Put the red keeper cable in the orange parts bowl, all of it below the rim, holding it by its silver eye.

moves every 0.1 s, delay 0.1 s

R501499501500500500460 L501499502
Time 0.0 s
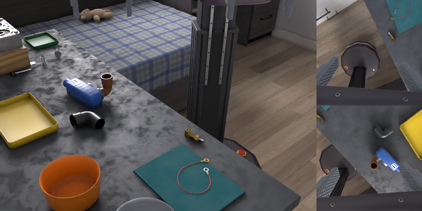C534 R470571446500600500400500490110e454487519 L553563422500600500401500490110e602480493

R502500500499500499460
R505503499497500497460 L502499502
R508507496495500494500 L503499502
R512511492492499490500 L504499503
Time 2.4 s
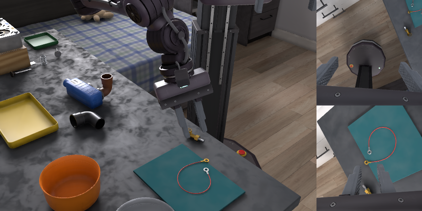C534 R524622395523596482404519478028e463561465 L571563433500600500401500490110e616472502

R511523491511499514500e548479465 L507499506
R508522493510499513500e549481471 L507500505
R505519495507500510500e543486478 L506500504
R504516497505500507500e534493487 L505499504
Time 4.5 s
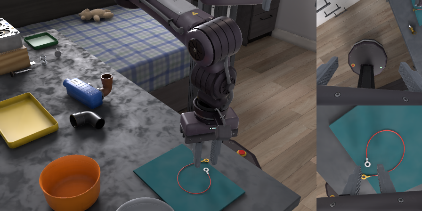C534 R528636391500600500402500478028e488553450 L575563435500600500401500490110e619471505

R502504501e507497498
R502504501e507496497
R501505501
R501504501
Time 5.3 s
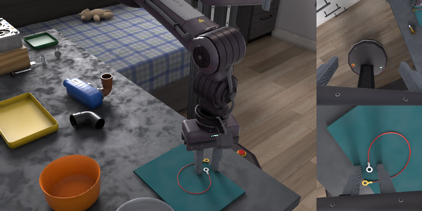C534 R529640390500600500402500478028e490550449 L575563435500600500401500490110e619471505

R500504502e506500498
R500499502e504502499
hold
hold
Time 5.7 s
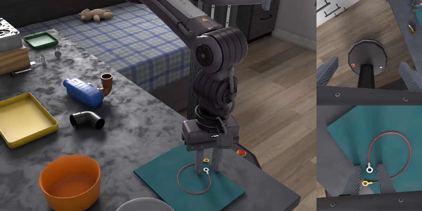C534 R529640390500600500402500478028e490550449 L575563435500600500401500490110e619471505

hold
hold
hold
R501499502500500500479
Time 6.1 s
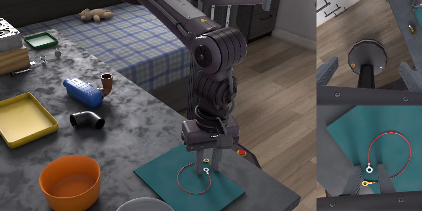C534 R529640390500600500402500478028e490550449 L575563435500600500401500490110e619471505

hold
hold
hold
hold
hold
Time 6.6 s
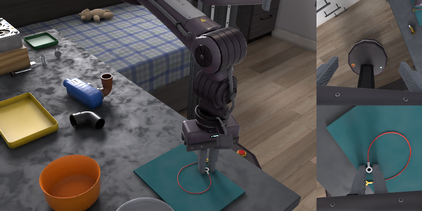C534 R529640390500600500402500478011e490550449 L575563435500600500401500490110e619471505

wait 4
R501496502
R501491503499501500500
R502484504499502501500e499487500
R502478505499503501500e498480500
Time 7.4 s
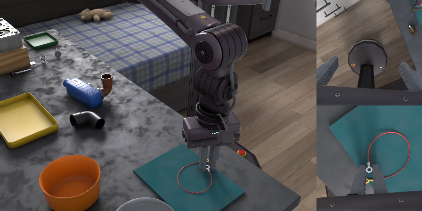C534 R529637391500600500402500479011e489548450 L575563435500600500401500490110e619471505

R504470507499503500500e496474500
R505463509499504500500e495471501
R505455510499505501500e496465503
R506451512499506501500e499459505
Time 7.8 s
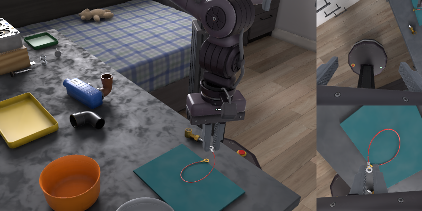C534 R531621394499600497401499485011e485534450 L575563435500600500401500490110e619471505

R506448512498506501500e501457507
R506446510497507500500e503455510
R505445509497509500500e505455513
R504445508497510501500e508455516
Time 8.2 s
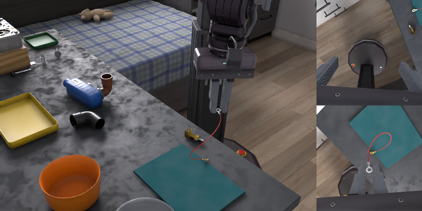C534 R533598398498600493400498497011e484514456 L575563435500600500401500490110e619472505

R503445506496510501500e510458518
R500446504495512501500e507465518
R488450500494514500500e500471520
R475456495493515500500e493478519
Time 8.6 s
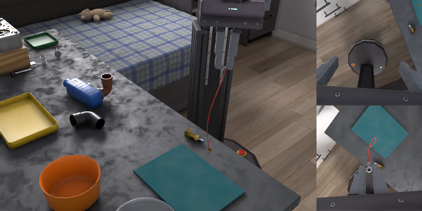C534 R532575399496599486401498515011e485497465 L576563435500600500401500490110e619471505

R461470490494514499500e484490515
R451484487494512499500e478499511
R447495485495511499500
R447499485495510499500
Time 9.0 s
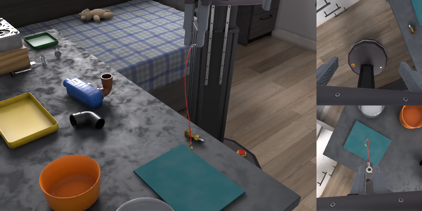C534 R512566393494597478406502534011e476496471 L575563435500600500401500490110e619472505

R448500485495510499500
R449499486495510500500
R450500486495509500500
R451500487495509499500
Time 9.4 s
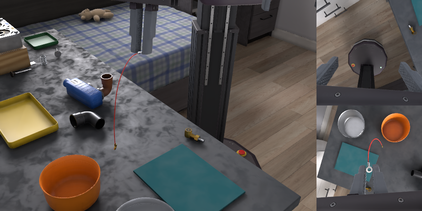C534 R489567386492596473412506547011e466500474 L575563435500600500401500490110e619472505

R455500488496508499500
R462500489497507500500
R471500492497506500500e498503499
R478499495497505500500
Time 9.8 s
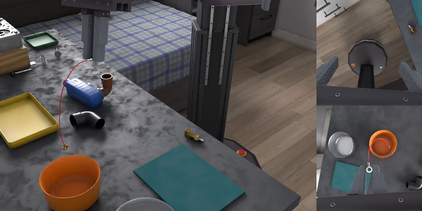C534 R471568381490595469418510556011e462503475 L575563435500600500401500490110e619471505

R485498497498503500500
R491499499
hold
R500499501
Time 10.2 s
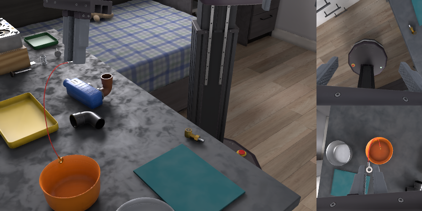C534 R466567379489594468420511558011e461504475 L575563435500600500401500490110e619471505

hold
hold
hold
hold
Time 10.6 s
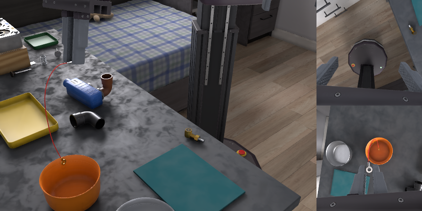C534 R466567379489594468420511558011e461504475 L575563435500600500401500490110e619471505

hold
hold
hold
hold
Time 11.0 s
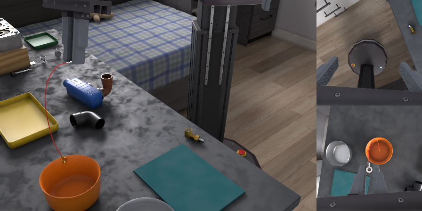C534 R466567379489594468420511558011e461504475 L575563435500600500401500490110e619471505

hold
hold
hold
hold
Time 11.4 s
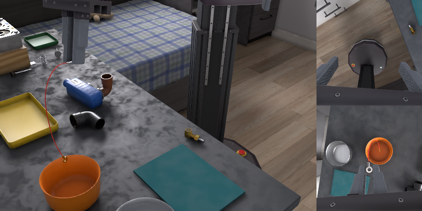C534 R466567379489594468420511558011e461504475 L575563435500600500401500490110e619471505

hold
hold
hold
R503502508
R504506514
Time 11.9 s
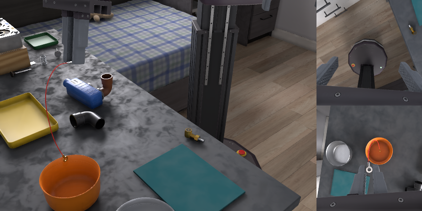C534 R466567380489594468420511558011e460504476 L575563435500600500401500490110e619471505

R503511516
R502516515e487514504
R502523512
R501527508500499500500
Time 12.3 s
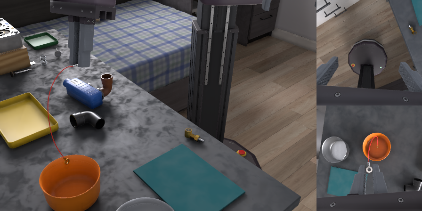C534 R467572385489594468420511558011e455507479 L575563436500600500401500490110e619472505

R501528505502493502500
R499528504504487504500e497514494
R491528501504482505500
R483528499505477506500
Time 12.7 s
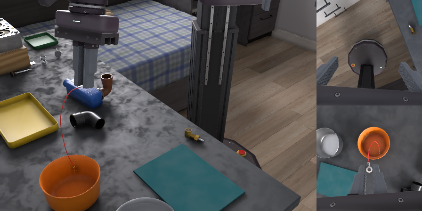C534 R467587387490595470412505547011e451515478 L575563435500600500401500490110e619471505

R476528497506472507500e500516492
R472528496506469508500e501520489
R476529496506467508500e503519488
R484528496506465508500e507515486
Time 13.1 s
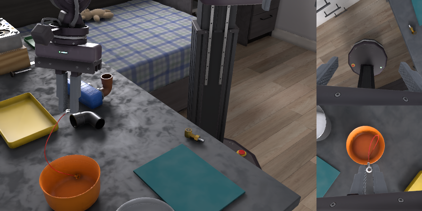C534 R455600385492596475400493506011e451522475 L575563435500600500401500490110e619471505

R495527498506465508500e508516486
R502527499505465507500e508518486
R507528498505464507500e511517484
R509528495505463507500e516515481
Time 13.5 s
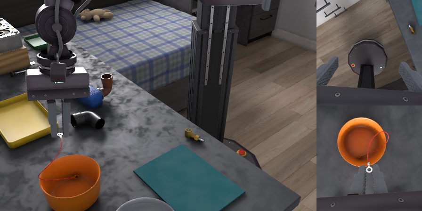C534 R453613383494598480413485453011e454529470 L575563435500600500401500490110e619471505

R508528493506461506500e520516479
R506528493506458506500e522517479
R503528493504457506500e520518482
R502527494503458507500e519519484
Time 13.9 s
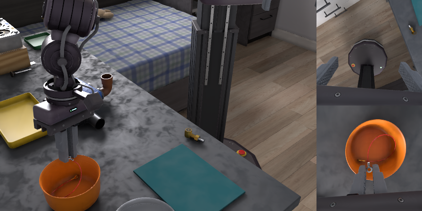C534 R456626380495599485458484411011e462536462 L575563435500600500401500490110e619471505

R501523496502460506500e517519488
R500519499501462506500e511515493 L501499502
R500512500501463506500e508511495 Le498501497
R500507500501463506500e508508496
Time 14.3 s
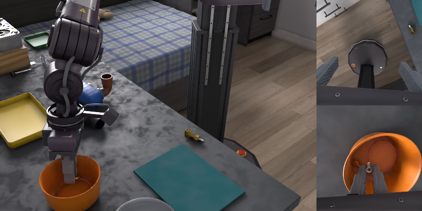C534 R456636378495599485517486402011e466541459 L575562435500600500401500490110e619471505

R500503500502463506500e509507494
R501499500502464505500
R500498502501467505500e503503498
R499497502501471505500 Le498501496
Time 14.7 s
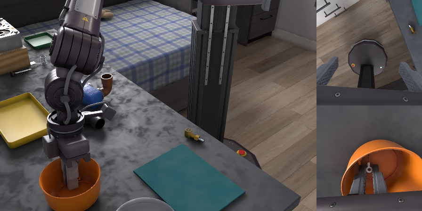C534 R456638377495599485567492426011e467542458 L575563435500600500401500490110e619471505

R498500504501479503500
R499499502501486502500
R500497501500493501500
hold
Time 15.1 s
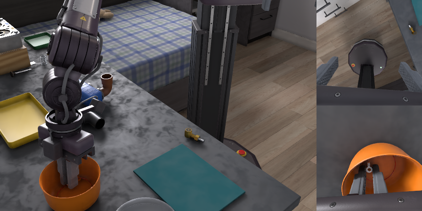C534 R455638377495599485585496448011e467542458 L575563435500600500401500490110e619471505

hold
hold
R500499503500500500510
R500499503500500500507
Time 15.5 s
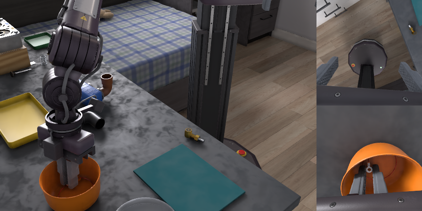C534 R455638377495599485586496448011e467542458 L575563435500600500401500490110e619471505

hold
hold
hold
hold
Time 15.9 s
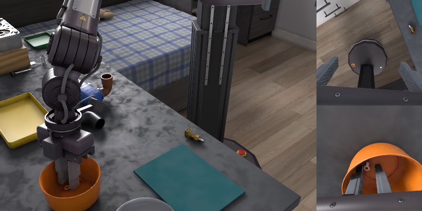C534 R455638377495599485586496449018e467542458 L575563435500600500401500490110e619471505

R501497502
R502492502
R502485503
R502473505
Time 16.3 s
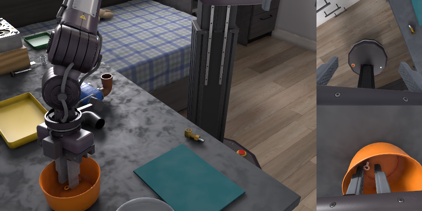C534 R455636377495599485586496449018e466540459 L575563435500600500401500490110e619471505

R502462506500500501508
R503455506
R503452506500500500525
R502451506
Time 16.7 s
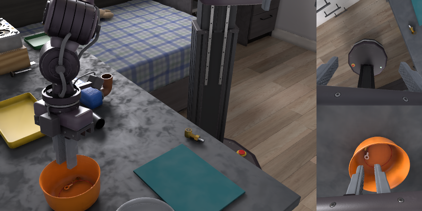C534 R455619379495599485586497449018e461530463 L575563435500600500401500490110e619471505

R502453505501500500528
R502464504
R502477503
R501489502
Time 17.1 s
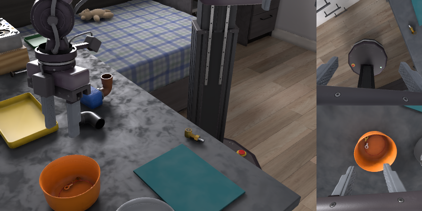C534 R456602380495599485586497449050e461524465 L575563435500600500401500490110e619471505

hold
hold
R501499502
hold
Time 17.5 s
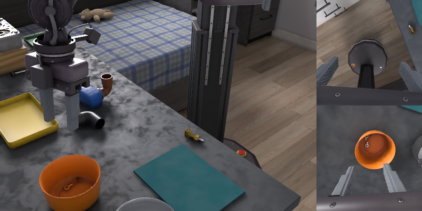C534 R456600380495599486586497448050e462523464 L575563435500600500401500490110e619471505

hold
hold
hold
hold
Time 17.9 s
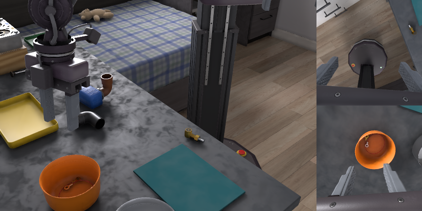C534 R456600380495599486586497449050e462523465 L575563435500600500401500490110e619471505

hold
hold
hold
hold
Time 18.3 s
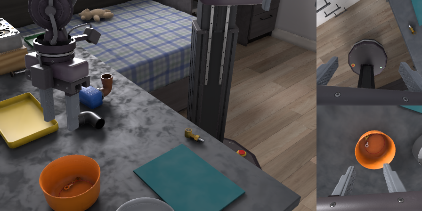C534 R456600380495599485586497449050e462523464 L575563435500600500401500490110e619471505

done
